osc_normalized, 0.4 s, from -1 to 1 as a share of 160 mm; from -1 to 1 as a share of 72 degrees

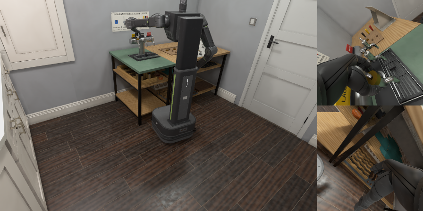R 164 -299 601, -7 -19 -98, 99 13 -10, 81, tips 13 -10 103, 18 89 104, 3 90 105, -11 90 102, -24 88 86. L 619 204 994, 0 -1 -100, -31 95 -1, 39, tips 13 -13 105, 20 -65 105, 5 -65 106, -8 -34 53, -18 -33 48. Base. Camera -1464 990 1515, 74 -39 -55, -44 -90 5

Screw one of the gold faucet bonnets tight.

[0.000, 0.000, 0.000, 0.000, 0.000, 0.000, -1.00, 0.000, 0.000, 0.000, 0.000, 0.000, 0.000, 0.000, 0.000, 0.000, 0.000, 0.000, 0.000, 0.000, 0.000, 0.000, 0.001, 0.006, -0.005, 0.009, 0.010, 0.585, 0.05, 0.000, 0.000, 0.000, 0.000, 0.000, 0.000, 0.000, 0.000, 0.000, 0.000, 0.003, 0.014, 0.004, 0.000, 0.010, 0.000, 0.000, 0.000]
